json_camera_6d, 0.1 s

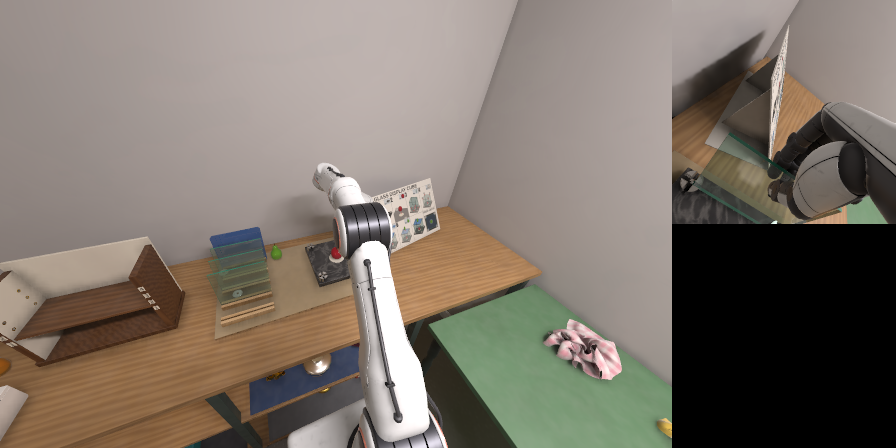R 101 -6 996, 7 80 59, 93 -27 25, 0, tips 22 53 176, 33 74 178, 10 74 178, -14 61 79, -31 59 72. Base. Camera 791, 0 -81 -59
{"arm": {"position": [0.101, -0.006, 0.996], "rotation": [-0.357, -0.532, 0.767, 0.931, -0.267, 0.248], "gripper": 0.000, "thumb": [0.022, 0.053, 0.176], "index": [0.033, 0.074, 0.178], "middle": [0.010, 0.074, 0.178], "ring": [-0.014, 0.061, 0.079], "little": [-0.031, 0.059, 0.072]}, "base": [0.000, 0.000, 0.000]}

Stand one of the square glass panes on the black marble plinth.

{"arm": {"position": [0.101, -0.002, 0.995], "rotation": [-0.357, -0.537, 0.765, 0.932, -0.264, 0.249], "gripper": 0.000, "thumb": [0.025, 0.073, 0.169], "index": [0.031, 0.065, 0.175], "middle": [0.008, 0.064, 0.173], "ring": [-0.015, 0.060, 0.079], "little": [-0.030, 0.059, 0.072]}, "base": [0.000, 0.000, 0.000]}
